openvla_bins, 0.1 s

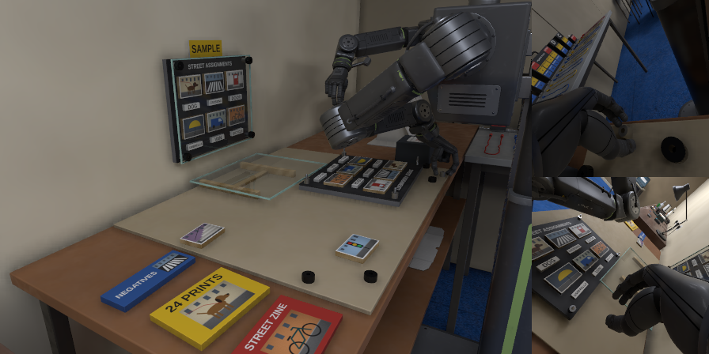R 248 -250 1306, 2 95 32, -47 29 -83, 22, tips 12 22 104, 19 57 106, 5 57 105, -8 34 56, -18 33 50. L 527 -15 1153, 2 95 32, -100 3 -2, 26, tips 12 -20 105, 20 -58 105, 6 -58 106, -8 -34 55, -18 -33 50. Base. Camera 394, -2 -95 -32

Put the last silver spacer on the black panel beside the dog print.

128 128 128 128 128 128 69 128 128 128 128 128 128 128 128 128 128 128 128 128 128 128 128 128 128 128 128 128 70 128 125 128 128 129 128 128 131 127 128 128 128 128 128 128 128 128 128
